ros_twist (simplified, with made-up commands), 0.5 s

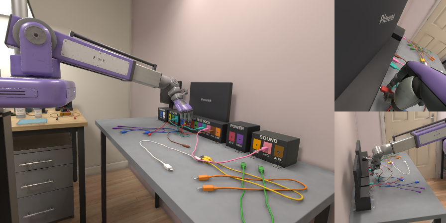R 699 80 57, 20 7 -98, 15 -99 -4, 0, tips 14 40 122, 16 60 122, 7 32 70, -8 29 64, -17 31 56. Base. Camera 262 -756 248, 35 93 -14, 94 -34 5

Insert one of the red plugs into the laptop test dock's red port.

twist: {linear: {x: 0.006, y: 0.005, z: -0.001}, angular: {x: 0.01, y: -0.03, z: -0.02}}
gripper: {position: 0.000}
thumb: {thumb_x: 0.001, thumb_y: 0.010, thumb_z: -0.008}
index: {index_x: 0.002, index_y: -0.013, index_z: -0.008}
middle: {middle_x: 0.000, middle_y: 0.000, middle_z: 0.000}
ring: {ring_x: 0.000, ring_y: 0.000, ring_z: 0.000}
little: {little_x: 0.000, little_y: 0.000, little_z: 0.000}
cmd_vel: {linear: {x: 0.000, y: 0.000}, angular: {z: 0.000}}
